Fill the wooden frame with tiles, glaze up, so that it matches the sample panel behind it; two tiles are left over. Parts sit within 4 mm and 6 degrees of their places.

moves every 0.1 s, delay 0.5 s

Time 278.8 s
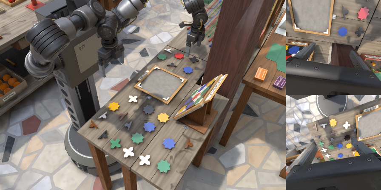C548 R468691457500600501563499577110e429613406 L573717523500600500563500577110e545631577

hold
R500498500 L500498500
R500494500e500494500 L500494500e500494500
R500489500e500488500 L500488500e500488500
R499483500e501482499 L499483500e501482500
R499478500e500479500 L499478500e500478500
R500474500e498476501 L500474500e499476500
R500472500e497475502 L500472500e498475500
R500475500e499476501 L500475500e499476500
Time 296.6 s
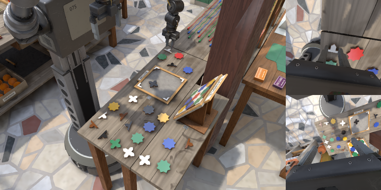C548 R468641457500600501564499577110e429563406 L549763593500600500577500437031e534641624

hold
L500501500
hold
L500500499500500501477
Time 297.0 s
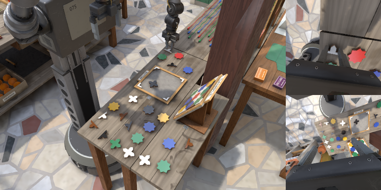C548 R468641457500600501564499577110e429563406 L549767593500600500577500437031e536643622

hold
hold
hold
hold
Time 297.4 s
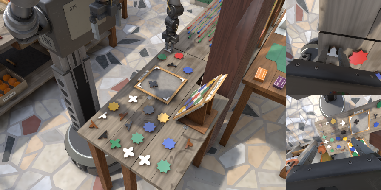C548 R468641457500600501564499577110e429563406 L549769593500600500577500437031e537644620

hold
L500496500
L500490500
L497484494
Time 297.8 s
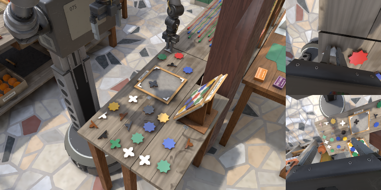C548 R468641457500600501564499577110e429563406 L549769592499600500577500437018e538644620

L493479483
L487479469500499500500
L483483457
L480488448501499500500
L479492445501499500500
L479494445500499500500
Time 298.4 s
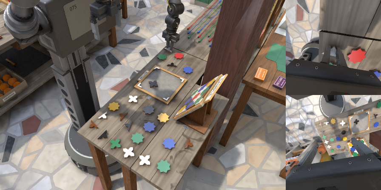C548 R468641457500600501564500577110e429563406 L549765592500600500577500437018e536642622

L478496446
L478497445500499500500e531517448
L478498445
L479499445500499500500
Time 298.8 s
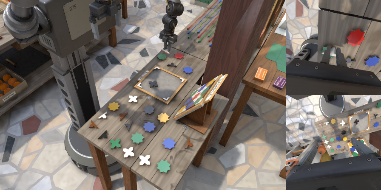C548 R468641457500600501564500577110e429563406 L542758576500600500578500438018e539643619

L478500445500498501500
L478501445
L478501446e511513425
L478503446500499500500
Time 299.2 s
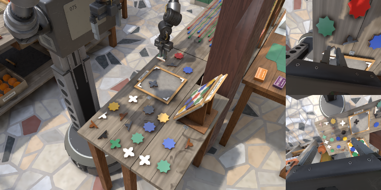C548 R468641458500600501564500577110e429563406 L534756554500600500579500439018e551651601

L479504445
L479506448500499500500
L481507453500499500500
L485509464
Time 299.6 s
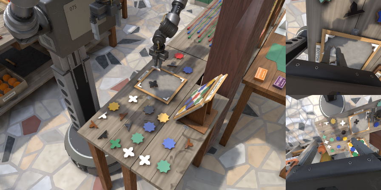C548 R468641457500600501564500577110e429563407 L525756531500600500580500440018e559658574

L490511475500499500500
L494509486
hold
L499501499
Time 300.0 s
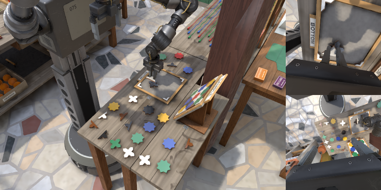C548 R468641457500600501564500577110e429563407 L516758509500600500581500441018e559663545

hold
L500500500
hold
L500501500
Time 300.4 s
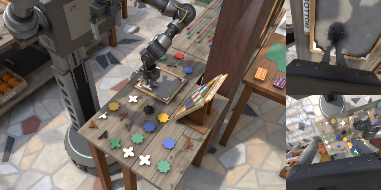C548 R468641457500600501564499577110e429563407 L511762498500600501582501442018e555668532

L500503500499500500500
L500505501
L500505501
L500505500
L500505499
L500505499e498501497
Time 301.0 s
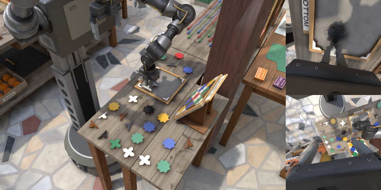C548 R468641457500600501564499577110e429563406 L511762497500600500582500442018e555668532

L500505500
L500504501
hold
L500501500
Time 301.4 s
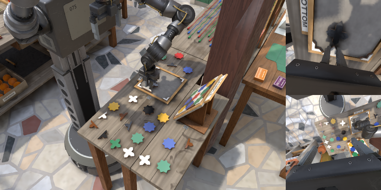C548 R468641457500600501564499577110e429563406 L511765498500600500582500442018e554670533

hold
hold
hold
L500500500500500500510
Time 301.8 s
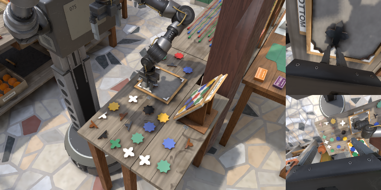C548 R468641457500600501564499577110e429563406 L511767498500600500582500442018e554670533

L500500500500500500507
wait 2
L500495500
L500488500
L503483505500499500500
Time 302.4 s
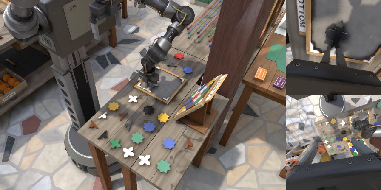C548 R468641457500600501564499577110e429563406 L511767497500600500582500442018e554671533

L509481515500498500500
L517483526500495500506
L525488536500493500500
L529492542501492500500
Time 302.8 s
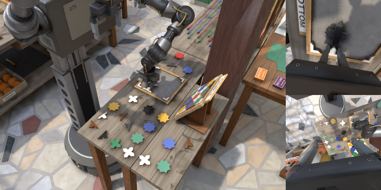C548 R468641457500600501564499577110e429563406 L511766498500600500582500442025e554670533

L530495544501492500500e507484558
L530497544500491500500e503482560
L530498544500491500500e498484561
L530499544500491500500
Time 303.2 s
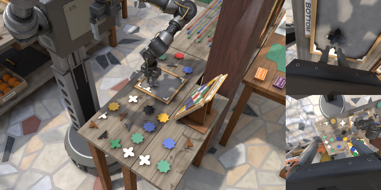C548 R468641457500600501564499577110e429563406 L515759503500600499584500445025e558665539

L530501544500491500500
L530503544500491500500
L530504543500492499500
L527506540500492499500
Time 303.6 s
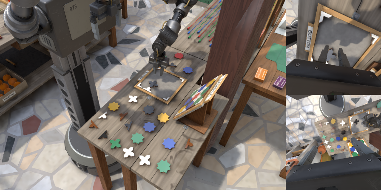C548 R468641457500600501564499577110e429563406 L527757520500600500590500456031e561658563

L524508536500491500500
L519510527500492500500
L513511518500495500500
L507509510
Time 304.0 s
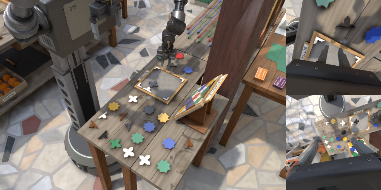C548 R468641457500600501564499577110e429563406 L540757538500600500594500467031e557653586

L503505504500499500500
hold
hold
hold
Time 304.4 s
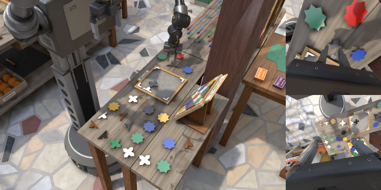C548 R468641457500600501564499577110e429563406 L550760553500600500598500478031e551651600

hold
L500506499500499500500e503501494
L499512499
L499514499500499499500
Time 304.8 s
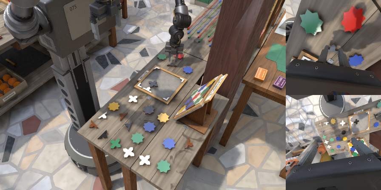C548 R468641457500600501564499577110e429563406 L551763555500600500598500481031e551651601

L499511500
L500507500
L500504500500500500477
hold
hold
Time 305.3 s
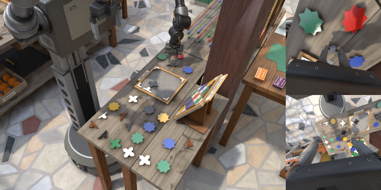C548 R468641457500600501564499577110e429563406 L551765555500600500598500481031e552652599

hold
L500498500
L500493500
L499487499500501500500
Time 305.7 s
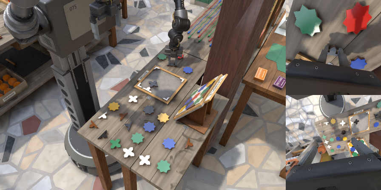C548 R468641457500600501564499577110e429563406 L551769555501600500598499482029e552654598

L497483497500507500500
L493480495500516500500
L486481489500527500500
L480483483500536500500
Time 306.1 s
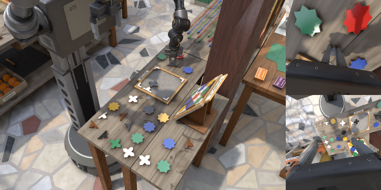C548 R468641457500600501564499577110e429563406 L551768555500600500598500482018e552654598

L475487478501541500500
L472491476501542500500e512502476
L470495475500542500500e512505471
L470497476500542501500e512506468
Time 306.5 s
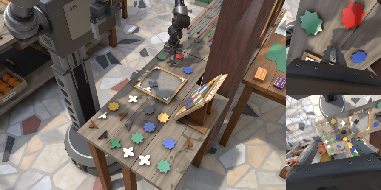C548 R468641457500600501564500577110e429563406 L549761554501600500595499467018e551651600

L470500476500541501500
L471502476500541500500
L473505479500541500500
L476506481500541500500
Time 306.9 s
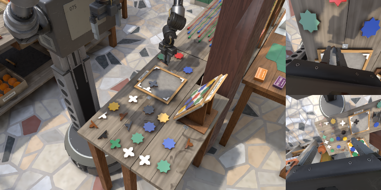C548 R468641457500600501564500577110e429563406 L539757545501600500562500421019e554651594

L480508484500541500500
L484510487500539500500e501512474
L490510492500530500500
L495509495500519500500
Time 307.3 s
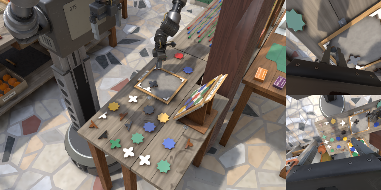C548 R468641457500600501564500577110e429563407 L527757535500600500507500400019e559655580

L498506499
L499502500499503500500
hold
L500499500500500500500
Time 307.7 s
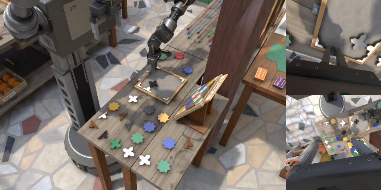C548 R468641457500600501564499577110e429563407 L519760529500600500453500412018e560661568

hold
L500500499
hold
L500501500
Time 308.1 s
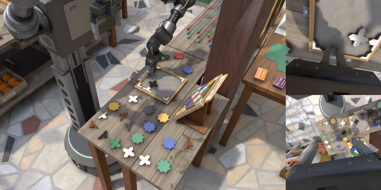C548 R468641457500600501564499577110e429563406 L518762528500600499442500418018e559663566

L500502500
L500504499
L500505499
L500505500
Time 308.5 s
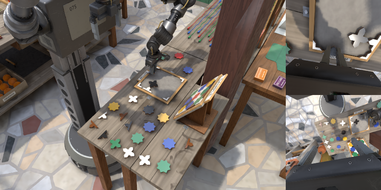C548 R468641457500600501564499577110e429563406 L518762528500600500443500418018e559663565

L499505500
L499505500
L500505500
L500504500
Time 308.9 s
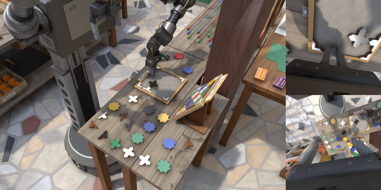C548 R468641457500600501564499577110e429563406 L519764528500600500443500418018e559663565

L500503500
hold
hold
hold
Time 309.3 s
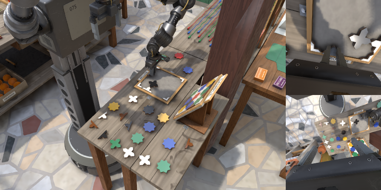C548 R468641457500600501564499577110e429563406 L518766528500600500443500418018e558665565

L500500500500500500510
L500500500500500500507
hold
hold
L500495500
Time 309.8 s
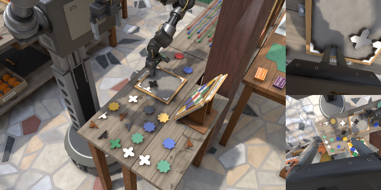C548 R468641457500600501564499577110e429563406 L518767528500600500443500418018e558666566

L500488500
L505482505500499500500
L514481514500497500500
L524483526500494500540
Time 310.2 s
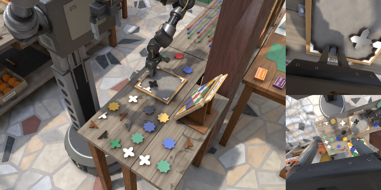C548 R468641457500600501564499577110e429563406 L519767528500600500443500418025e558666566

L532487535500491500540e494473553
L538492541500490500540
L540495543500489500540
L540497542500489500528
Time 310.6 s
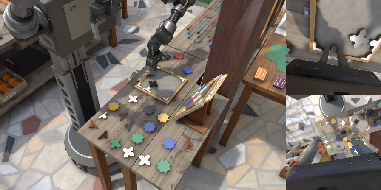C548 R468641457500600501564499577110e429563406 L520762529500600500443500418025e559663567

L540499542500489500500
L540502542500489500500
L540504542501489500500
L538506540501489500500
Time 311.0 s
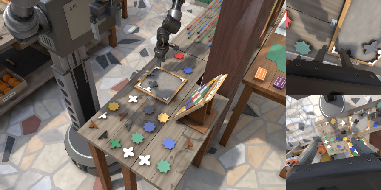C548 R468641457500600501564499577110e429563406 L533757544500600500454500411051e557653587

L533508535500489500500
L527510527500491500500
L518511518500494499500
L510510510500497499500
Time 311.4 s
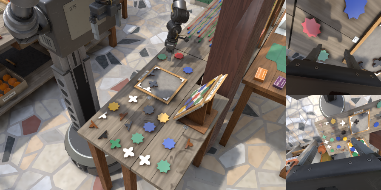C548 R468641457500600501564499577110e429563406 L550757561500600500469500405072e549646606

hold
L500501501
hold
hold
